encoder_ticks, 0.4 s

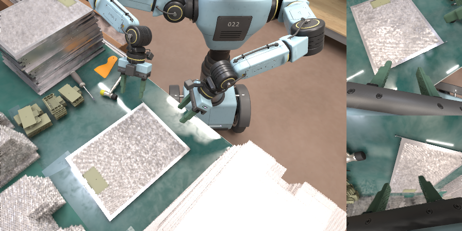R joints 8 108 -3 136 74 -68 72, 379 -406 122, 52 -19 -83, 35 94 0, 64. L joints 109 -6 -108 73 115 -40 165, 468 -217 114, 17 -59 -79, -98 -8 -15, 56. Torso joints 114. Camera 920 -262 842, -52 1 -86, 2 100 0
2140,3275,2014,3592,2892,1275,2868,64,3291,1983,822,2881,3357,1594,3922,56,114

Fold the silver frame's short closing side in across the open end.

2160,3293,2039,3594,2939,1259,2859,110,3320,2006,835,2913,3362,1561,3904,110,114
